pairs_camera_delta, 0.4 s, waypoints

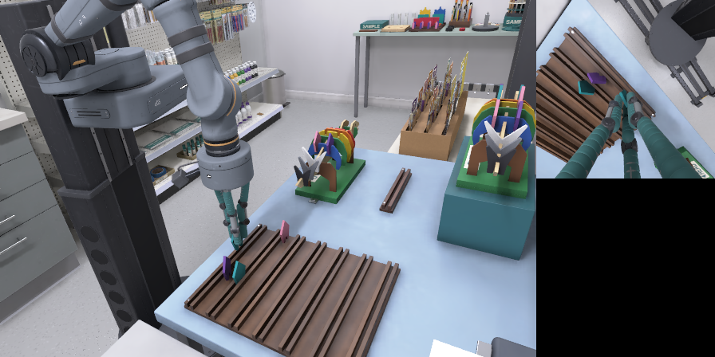R -63 118 778, 9 86 50, -85 -19 49, 11. Base. Camera 1342, -9 -86 -49

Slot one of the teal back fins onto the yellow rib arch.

position x=+65 y=-134 z=+40 rotation rx=+0.1 ry=-0.1 rz=+0.1 grip=-11 | base forward=+0 left=+0 turn_left=+0.0
